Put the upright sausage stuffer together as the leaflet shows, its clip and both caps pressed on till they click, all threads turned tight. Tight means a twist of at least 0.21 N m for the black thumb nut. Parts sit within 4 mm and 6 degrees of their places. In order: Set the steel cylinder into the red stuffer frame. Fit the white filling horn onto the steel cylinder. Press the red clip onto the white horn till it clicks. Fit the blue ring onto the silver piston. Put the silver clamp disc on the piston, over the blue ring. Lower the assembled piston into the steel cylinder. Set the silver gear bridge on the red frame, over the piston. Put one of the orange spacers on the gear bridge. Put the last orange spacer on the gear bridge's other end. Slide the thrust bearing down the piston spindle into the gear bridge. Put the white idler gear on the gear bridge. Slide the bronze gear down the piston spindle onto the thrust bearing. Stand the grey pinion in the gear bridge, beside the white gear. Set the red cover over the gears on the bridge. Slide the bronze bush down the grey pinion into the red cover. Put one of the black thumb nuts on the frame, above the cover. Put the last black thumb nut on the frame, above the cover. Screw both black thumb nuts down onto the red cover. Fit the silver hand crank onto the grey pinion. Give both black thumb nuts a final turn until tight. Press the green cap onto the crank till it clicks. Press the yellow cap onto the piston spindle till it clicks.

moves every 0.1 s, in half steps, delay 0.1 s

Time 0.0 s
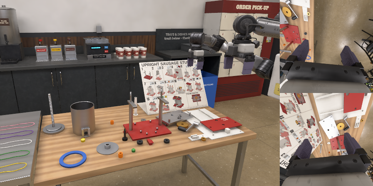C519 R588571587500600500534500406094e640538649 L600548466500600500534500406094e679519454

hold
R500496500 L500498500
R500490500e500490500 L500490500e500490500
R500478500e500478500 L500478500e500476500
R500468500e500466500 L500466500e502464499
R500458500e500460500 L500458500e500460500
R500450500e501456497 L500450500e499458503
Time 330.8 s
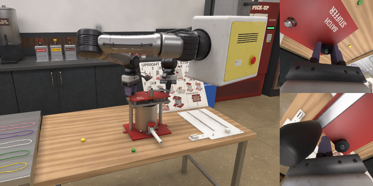C519 R541602543497597475402501517000e587523614 L487597530500600499444499417030e450521464

L502500499502442499500
R488500495 L502500499502444499500
L502500499502454499500
R488500495 L502500499502466499500
L502500499502480499500
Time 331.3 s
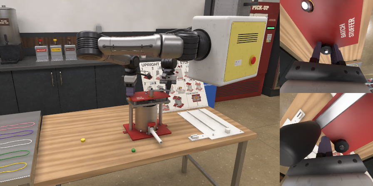C519 R540602543497597475401501517000e587523614 L487597530500600500487500401030e450523463

hold
hold
L502500499502518499500e499494503
R488500495 L502500499502540499500
L502500499502566499500
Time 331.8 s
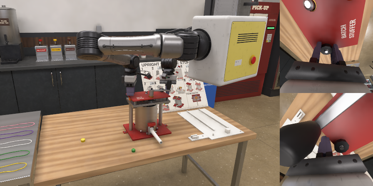C519 R540602543497597475401501517000e587523614 L487597530500600500485500401030e450523463

R485500495 L502500499502582499500
Re495502499 L502500499502592499500e500490504
L502500499502594499500
L502500499502592499500
L502498499502588499500
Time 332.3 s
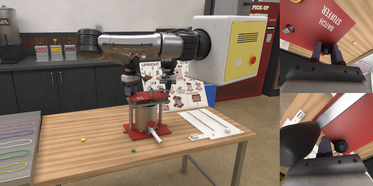C519 R540602543497597475401501517000e586523613 L487597530499600500422499438030e450521464

L502498499502572499500e500492500
L502498499502556499500
L502498499502546499500
L500498500502540499500
L499498498502538499500
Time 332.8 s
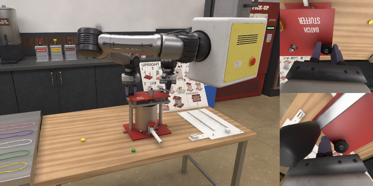C519 R540602543497597475401501517000e587523613 L487597530499600500400499491030e450520464

L499498498502538499500
L499498498500532500500e499494503
L500498500500524500500
L500498500500514500500
hold
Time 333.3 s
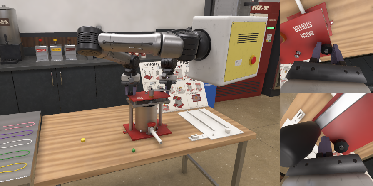C519 R540602543497597475401501517000e586523613 L487597530499600500401499513030e450519464

hold
L499498498500508500500
L499498498500514500500
L499498498500522500500
L499498498500526500500
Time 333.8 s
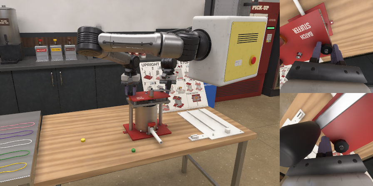C519 R540602543497597475401501517000e586523613 L487597530499600500402499522030e450519464

L500498500500528500500
L499498498500528500500
L499498498500524500500
L499498498500516500500
L499498498500512500500e500494504
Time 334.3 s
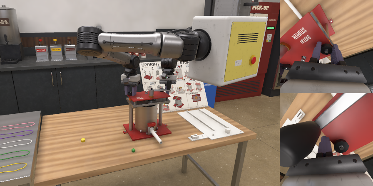C519 R540602543497597475401501517000e586523613 L487597530500600500408499539030e450519464

L499498498500512500500
L499498498500512500500
L499498498500512500500
L499498498500512500500
L499498498500510500500
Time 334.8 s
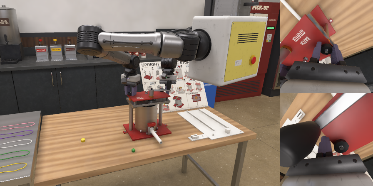C519 R540602543497597475401501517000e586523613 L487597530500600500412499547030e450518465

L499498498500510500500
R496500498500500500500 L496498498500500500500
hold
hold
hold
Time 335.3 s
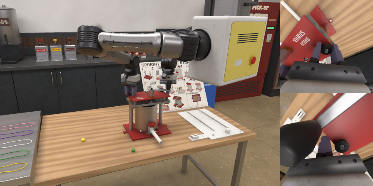C519 R541602543498597475401502517000e587523613 L487597530500600500413500549030e450518465

hold
L496498498500506500500
L496498498500512500500
L496498498500516500500
L496498498500514500500
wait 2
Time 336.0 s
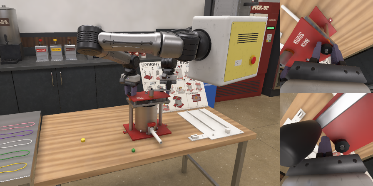C519 R541602543498597475401502517000e587523613 L487597530500600500417500556030e450518465

hold
L496498498500510500500
L496498498500518500500
L496498498500520500500
L496498498500516500500
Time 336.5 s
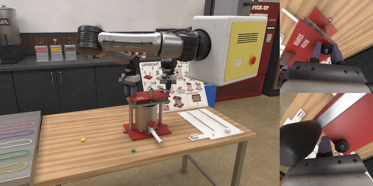C519 R541602543498597475401502517000e587523613 L487597530500600500421500561030e450518465

L496498498500510500500
hold
hold
L496498498500508500500
L496498498500514500500
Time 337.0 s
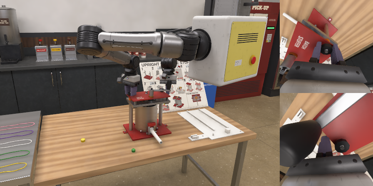C519 R541602543498597475401502517000e587523613 L487597530500600500426500567030e450518465

L496498498500520500500
L496498498500526500500
L496498498500530500500
L496498498500530500500
L496498498500528500500
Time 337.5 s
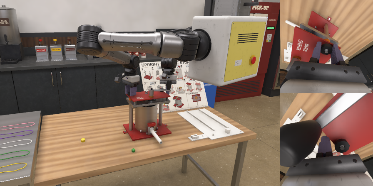C519 R541602543498597475401502517000e587523613 L487597530500600500440500580030e450518465

L496498498500530500500e501508497
L496498498500530500500
L496498498500530500500
L496498498500528500500
L496498498500530500500
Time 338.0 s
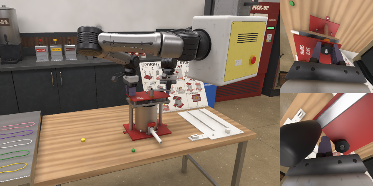C519 R541602543498597475401502517000e587523613 L487597530500600501460500592030e450519464

L496498498500530500500
L496498498500530500500
L496498498500530500500
L496498498500528500500
L496498498500524500500
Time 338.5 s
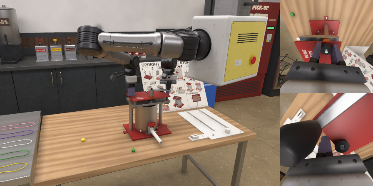C519 R541602543498597475401502517000e587523613 L487597530500600501484500599030e450519464

L496498498500518500500
hold
hold
L496498498500510500500
L496498498500516500500
